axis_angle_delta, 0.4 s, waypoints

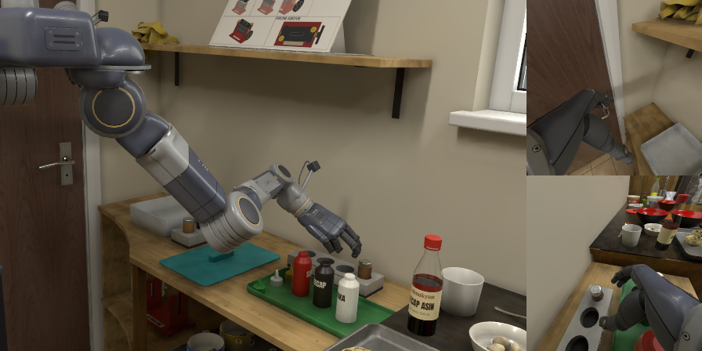R 648 -318 124, 58 -6 -82, -9 -100 1, 69, tips 15 5 125, 24 88 125, 6 89 126, -10 41 65, -22 40 58. L 437 458 462, 47 -7 -88, -14 -99 0, 96, tips 15 12 123, 21 -106 124, 4 -106 125, -13 -107 122, -28 -104 102. Base. Camera -383 -975 602, 72 65 -25, 68 -73 5

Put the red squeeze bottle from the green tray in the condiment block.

right position: -7.5 5.3 1.6; rotation: 0.01 -0.01 -1.00 28.6; gripper: 6.8; thumb: 0.0 0.1 0.0; index: 0.0 0.0 0.1; middle: 0.0 0.0 0.0; ring: 0.0 -0.1 0.1; little: 0.1 -0.1 0.2
left position: 0.0 0.0 0.0; rotation: 0.39 -0.92 -0.08 0.1
base: 0.0 0.0 0.0
